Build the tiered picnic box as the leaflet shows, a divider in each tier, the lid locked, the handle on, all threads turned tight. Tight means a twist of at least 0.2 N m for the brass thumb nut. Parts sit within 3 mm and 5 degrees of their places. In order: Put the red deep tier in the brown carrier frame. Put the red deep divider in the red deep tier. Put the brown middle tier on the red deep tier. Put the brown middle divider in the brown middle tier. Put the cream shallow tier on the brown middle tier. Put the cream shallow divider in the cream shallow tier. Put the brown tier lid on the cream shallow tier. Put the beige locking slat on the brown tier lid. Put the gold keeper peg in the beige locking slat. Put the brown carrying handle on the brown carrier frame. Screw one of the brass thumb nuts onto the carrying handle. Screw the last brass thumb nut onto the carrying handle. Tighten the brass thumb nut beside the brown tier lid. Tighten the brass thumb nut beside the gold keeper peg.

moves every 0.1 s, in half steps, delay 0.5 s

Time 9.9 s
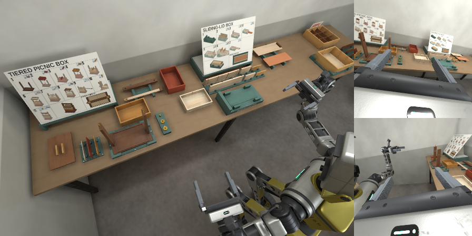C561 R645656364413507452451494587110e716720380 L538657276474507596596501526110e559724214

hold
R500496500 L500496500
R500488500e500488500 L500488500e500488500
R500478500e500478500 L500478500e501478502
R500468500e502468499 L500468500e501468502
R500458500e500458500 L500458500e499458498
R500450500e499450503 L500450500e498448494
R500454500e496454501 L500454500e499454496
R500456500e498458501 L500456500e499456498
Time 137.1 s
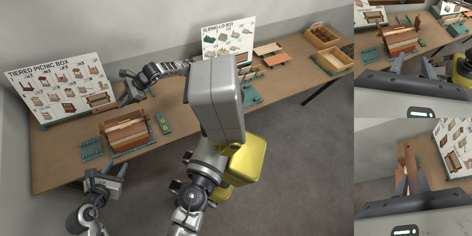C561 R443664356430565469460500592027e525665415 L454664289516558580598500480044e489649190

hold
hold
R501508502
R503516501
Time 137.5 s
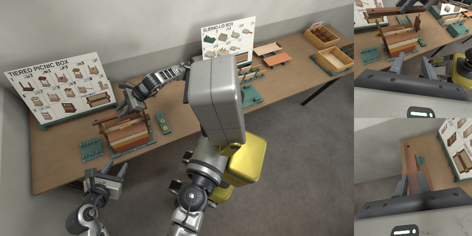C561 R443668344430565469460500592027e521667411 L454664289516558580598500480044e489649190

R502518499
R500516500
R500520500
R500522500
R500520500
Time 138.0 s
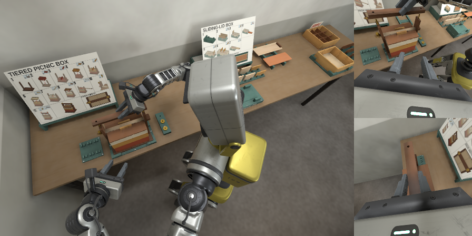C561 R443669344430565469460500592027e521667411 L454664289516558580598500480044e489649190

R500516500
R500512500
R500508500
hold
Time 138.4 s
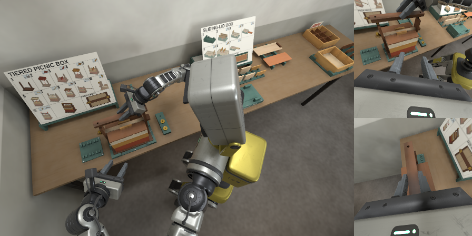C561 R444673344430565469460500592027e522670411 L454664289516558580598500480044e489649190

hold
R500504500502500499515
hold
hold
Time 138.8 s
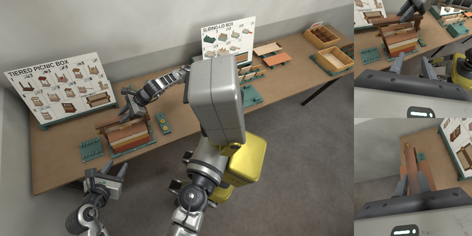C561 R443677344430564469460500592027e523672412 L454664289516558580598500480044e489649190

hold
R503494501 L500502506498498501500
R505484502498500501500 L497506516494494502500
R512468509 L496514537488488502500
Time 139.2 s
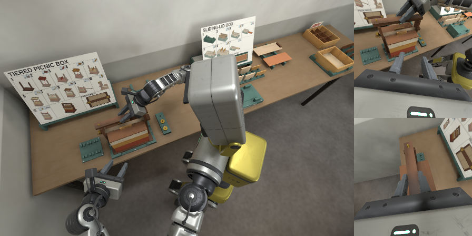C561 R444677344430564470460499592040e523672411 L454664289516558580598500480044e489649190

R520456516498498501503 L496522561482482502500
R528454537500496500500 L501526580477476502500
R534462562500492500500 L507528593475474500500
R540472584499486503500 L519530597475474500500
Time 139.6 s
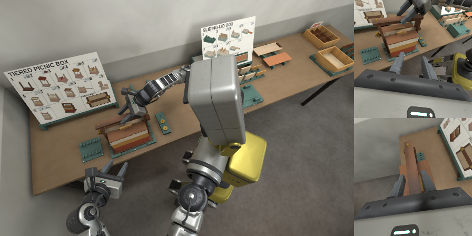C561 R444677344430565470460500592042e523672412 L454664290515559580598500482044e489649190

R539482594499484503500 L531532595478476499500
R539490599499484503500 L544534590483480500500e423492612
R537494599497484503500 L552536583485482499500e435490618
R537498599497482503500 L559538579484482497500e446494629
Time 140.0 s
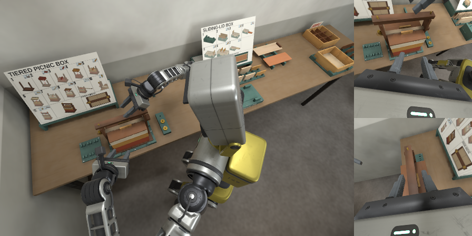C561 R449667350430564468458500591045e526668415 L454669304503570571600499496044e477652197

R537500599499478503500 L562542576484482497500e458494633
R538500597499476503500 L565546571484484497500
R536500591497476503500 L568548567483482495500
R532502580497476503500 L570552562483480493500
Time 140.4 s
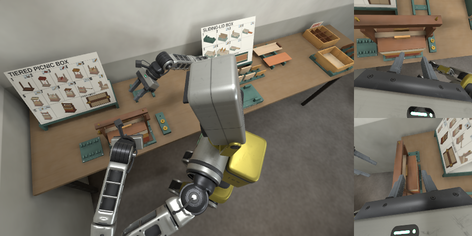C561 R457664367433562460449500586045e544668425 L460676322494580560599500510044e456654221

R527502565499480503500 L572558555480478492500
R520502546499486503500 L566570545475472490500
R512500530 L556580538469468485500
R505500515500496500500 L541588532469466483500
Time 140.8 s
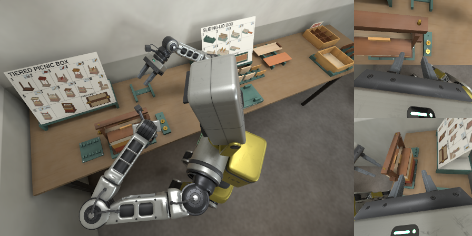C561 R465664389438560449436500577045e560668429 L474685338488586549597500523044e447653249

R502500506 L523592528473466482500
L508584523477468483500
L500568517481474483500
L496550512487482488500
